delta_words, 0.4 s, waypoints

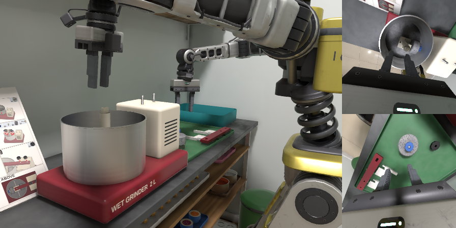R 59 192 1060, 0 100 -1, -95 0 -31, 45. L -170 55 627, -9 100 4, 43 0 90, 31. Base. Camera 348, 0 20 98, 100 -3 0

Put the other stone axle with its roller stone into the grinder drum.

R left 32 down 36 near 37 ccw 1 L right 0 B500500500
